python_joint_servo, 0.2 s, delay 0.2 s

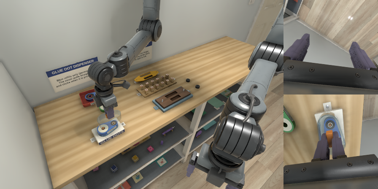R joints -2 0 -3 91 17 -89 12, 415 -243 112, 0 0 -100, 43 90 0, 13. L joints 12 -2 -9 81 7 -93 2, 499 182 153, 0 0 -100, 0 100 0, 94. Torso joints 786. Base. Camera 749 116 635, -65 -38 -66, -50 86 -1
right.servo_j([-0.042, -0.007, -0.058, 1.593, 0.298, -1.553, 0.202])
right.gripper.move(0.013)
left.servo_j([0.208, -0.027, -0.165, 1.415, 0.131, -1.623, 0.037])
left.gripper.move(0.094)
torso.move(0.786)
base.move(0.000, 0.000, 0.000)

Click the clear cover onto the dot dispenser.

right.servo_j([0.005, -0.018, -0.027, 1.514, 0.283, -1.516, 0.187])
right.gripper.move(0.000)
left.servo_j([0.208, -0.028, -0.164, 1.414, 0.130, -1.624, 0.036])
